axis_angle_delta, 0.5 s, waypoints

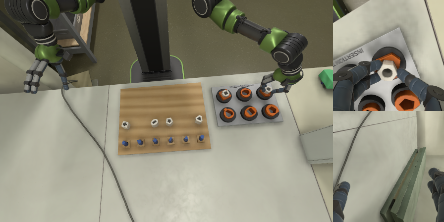R 460 -316 255, 82 -21 -53, 51 -13 85, 126, tips 0 -75 146, 12 74 147, -12 74 147. L 447 546 61, -3 -6 -100, 52 85 -7, 23, tips 0 22 145, 12 -19 147, -12 -18 146. Base. Camera 771 99 742, -36 -3 -93, 7 100 -6

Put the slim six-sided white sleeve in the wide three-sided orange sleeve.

right rotation: -0.33 0.91 0.24 0.4; index: 0.0 0.0 0.0; middle: 0.0 0.0 0.0
left position: 0.0 0.0 -0.1; gripper: 2.7; thumb: 0.0 0.3 0.0; index: 0.0 -0.2 0.0; middle: 0.0 -0.2 0.0
base: 0.0 0.0 0.0
